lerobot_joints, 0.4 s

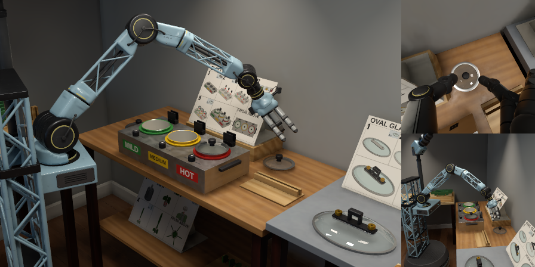R joints -10 44 -27 82 31 29 68, 966 -121 183, 51 -11 -86, -13 -99 5, 46, tips 0 -35 176, 30 125 157, 0 34 178, -30 123 158. Torso joints 463. Base. Camera -287 -1910 1066, 41 82 -39, 90 -44 0
{"j1.pos": -10.4, "j2.pos": 43.6, "j3.pos": -27.3, "j4.pos": 81.8, "j5.pos": 31.1, "j6.pos": 29.1, "j7.pos": 67.9, "grip.pos": 30, "thumb_x.pos": 0.0, "thumb_y.pos": -35.4, "thumb_z.pos": 175.8, "index_x.pos": 30.3, "index_y.pos": 124.6, "index_z.pos": 157.0, "middle_x.pos": 0.0, "middle_y.pos": 33.7, "middle_z.pos": 177.6, "ring_x.pos": -30.3, "ring_y.pos": 123.1, "ring_z.pos": 158.5, "t1.pos": 462.8, "forward.pos": 0.0, "left.pos": 0.0, "turn_left.pos": 0.0}

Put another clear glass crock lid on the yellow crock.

{"j1.pos": -7.3, "j2.pos": 49.1, "j3.pos": -22.9, "j4.pos": 81.2, "j5.pos": 33.8, "j6.pos": 22.7, "j7.pos": 65.3, "grip.pos": 31, "thumb_x.pos": 0.0, "thumb_y.pos": -35.5, "thumb_z.pos": 176.4, "index_x.pos": 30.3, "index_y.pos": 124.7, "index_z.pos": 157.3, "middle_x.pos": 0.0, "middle_y.pos": 34.1, "middle_z.pos": 177.7, "ring_x.pos": -30.3, "ring_y.pos": 125.6, "ring_z.pos": 156.7, "t1.pos": 462.9, "forward.pos": 0.2, "left.pos": 0.1, "turn_left.pos": 0.0}
